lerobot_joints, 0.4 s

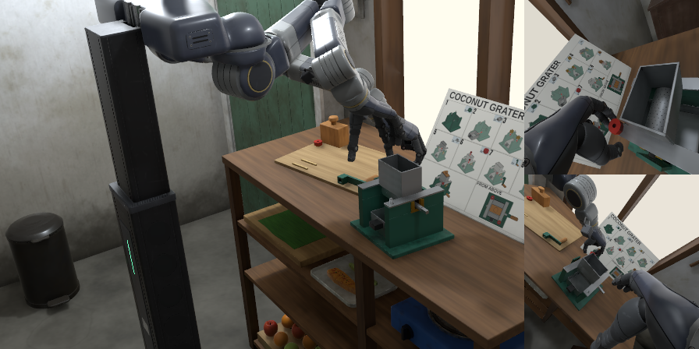R joints -12 106 92 134 -74 -103 -132, 306 -330 308, -1 0 -100, 98 21 -1, 96, tips 15 -12 123, 21 106 124, 4 106 125, -13 107 122, -28 104 102. L joints -5 70 -89 63 52 -49 33, 525 -172 150, 0 -1 -100, -71 70 -1, 36, tips 14 -23 125, 23 -77 126, 6 -71 125, -10 -40 66, -22 -39 59. Torso joints 699. Base. Camera -473 -1397 870, 40 82 -42, 87 -47 -10
{"right_j1.pos": -12.4, "right_j2.pos": 106.2, "right_j3.pos": 91.7, "right_j4.pos": 133.9, "right_j5.pos": -73.7, "right_j6.pos": -103.1, "right_j7.pos": -132.0, "right_grip.pos": 100, "right_thumb_x.pos": 15.0, "right_thumb_y.pos": -12.0, "right_thumb_z.pos": 123.1, "right_index_x.pos": 21.1, "right_index_y.pos": 105.7, "right_index_z.pos": 124.2, "right_middle_x.pos": 3.9, "right_middle_y.pos": 106.3, "right_middle_z.pos": 125.3, "right_ring_x.pos": -12.5, "right_ring_y.pos": 106.7, "right_ring_z.pos": 121.6, "right_little_x.pos": -28.1, "right_little_y.pos": 104.4, "right_little_z.pos": 102.2, "left_j1.pos": -5.4, "left_j2.pos": 69.7, "left_j3.pos": -89.0, "left_j4.pos": 62.8, "left_j5.pos": 51.5, "left_j6.pos": -48.6, "left_j7.pos": 33.5, "left_grip.pos": 37, "left_thumb_x.pos": 14.4, "left_thumb_y.pos": -23.2, "left_thumb_z.pos": 124.6, "left_index_x.pos": 23.2, "left_index_y.pos": -76.7, "left_index_z.pos": 126.2, "left_middle_x.pos": 5.8, "left_middle_y.pos": -71.2, "left_middle_z.pos": 125.4, "left_ring_x.pos": -9.9, "left_ring_y.pos": -40.2, "left_ring_z.pos": 66.1, "left_little_x.pos": -21.6, "left_little_y.pos": -39.5, "left_little_z.pos": 59.4, "t1.pos": 699.5, "forward.pos": 0.0, "left.pos": 0.0, "turn_left.pos": 0.0}

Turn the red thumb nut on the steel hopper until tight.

{"right_j1.pos": -13.1, "right_j2.pos": 106.2, "right_j3.pos": 91.5, "right_j4.pos": 134.0, "right_j5.pos": -73.6, "right_j6.pos": -102.8, "right_j7.pos": -131.5, "right_grip.pos": 100, "right_thumb_x.pos": 14.9, "right_thumb_y.pos": -12.0, "right_thumb_z.pos": 123.1, "right_index_x.pos": 21.1, "right_index_y.pos": 105.6, "right_index_z.pos": 124.3, "right_middle_x.pos": 3.9, "right_middle_y.pos": 106.3, "right_middle_z.pos": 125.3, "right_ring_x.pos": -12.6, "right_ring_y.pos": 106.7, "right_ring_z.pos": 121.6, "right_little_x.pos": -28.2, "right_little_y.pos": 104.3, "right_little_z.pos": 102.2, "left_j1.pos": -9.5, "left_j2.pos": 70.2, "left_j3.pos": -86.4, "left_j4.pos": 53.9, "left_j5.pos": 56.4, "left_j6.pos": -46.6, "left_j7.pos": 26.3, "left_grip.pos": 34, "left_thumb_x.pos": 14.7, "left_thumb_y.pos": -22.8, "left_thumb_z.pos": 124.1, "left_index_x.pos": 23.5, "left_index_y.pos": -69.9, "left_index_z.pos": 125.1, "left_middle_x.pos": 5.9, "left_middle_y.pos": -70.9, "left_middle_z.pos": 125.3, "left_ring_x.pos": -10.0, "left_ring_y.pos": -40.7, "left_ring_z.pos": 65.4, "left_little_x.pos": -21.4, "left_little_y.pos": -39.5, "left_little_z.pos": 59.5, "t1.pos": 699.3, "forward.pos": -0.1, "left.pos": -0.2, "turn_left.pos": -0.1}
